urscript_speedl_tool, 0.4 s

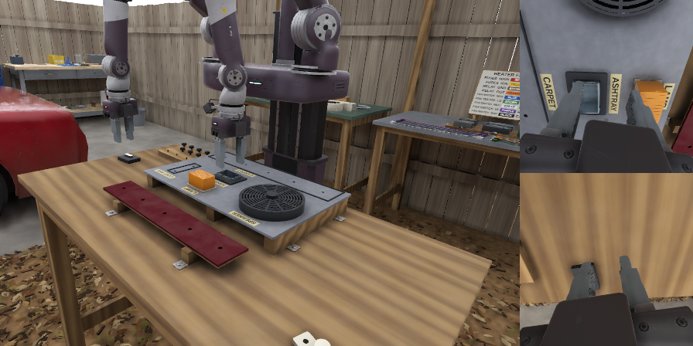R -436 294 1076, -1 100 5, -60 4 -80, 34. L -67 291 866, -1 100 1, -78 0 -62, 55. Base. Camera 413, 2 35 94, 100 -5 0

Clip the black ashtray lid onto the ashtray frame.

speedl(in_tool([-0.184, 0.019, 0.073, 0.00, 0.03, 0.00]), a=5) # right
rq_move(164) # right
speedl(in_tool([0.199, 0.092, -0.010, 0.00, 0.01, 0.66]), a=5) # left
rq_move(106) # left
set_base([0.000, 0.000, 0.000])
